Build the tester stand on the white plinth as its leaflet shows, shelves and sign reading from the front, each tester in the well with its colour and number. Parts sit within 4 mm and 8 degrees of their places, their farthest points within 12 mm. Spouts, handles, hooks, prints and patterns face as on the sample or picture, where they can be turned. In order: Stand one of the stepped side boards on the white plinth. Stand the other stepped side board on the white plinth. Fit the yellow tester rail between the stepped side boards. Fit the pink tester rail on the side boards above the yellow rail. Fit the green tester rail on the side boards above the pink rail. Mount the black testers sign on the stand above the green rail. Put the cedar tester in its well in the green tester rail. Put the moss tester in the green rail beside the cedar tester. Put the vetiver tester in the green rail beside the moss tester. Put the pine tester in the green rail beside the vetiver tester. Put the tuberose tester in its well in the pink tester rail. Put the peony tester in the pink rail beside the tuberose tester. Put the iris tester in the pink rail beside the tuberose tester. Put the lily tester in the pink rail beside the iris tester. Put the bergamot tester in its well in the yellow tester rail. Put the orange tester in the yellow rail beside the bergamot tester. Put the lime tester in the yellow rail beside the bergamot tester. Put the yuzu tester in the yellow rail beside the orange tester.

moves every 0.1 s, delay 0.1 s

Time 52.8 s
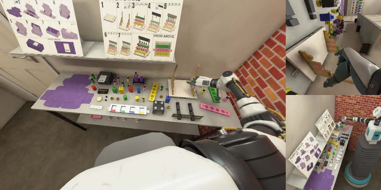C555 R607645385502565576400497505070t515489623i515605624m506544574r490541566l479539560e609586277 E486555

R473494503490508506500t500513500i500488500
R463495504486512508500t500511500i500492499
R456498504485516510500t500515500i500490500
R452500503485519511500t500516500i500488500
R451503501485521512500i500488500
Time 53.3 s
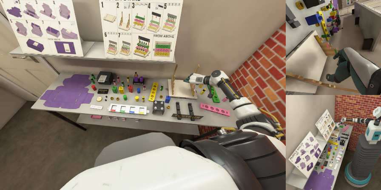C555 R594644387505578562403489521037t515512624i515584625m506544574r490541566l479539560e607591276 E486555

R450504500485523512500t500509500i500488500
R450506500486526512500t500498500i500498500
R450507501487529512500t501505499i501492499m500500499r500500499l500500499
R451509502488531510500t500503500i500495500m500500501r500499500l501500500
R452510502489532508500m500500501l500500501
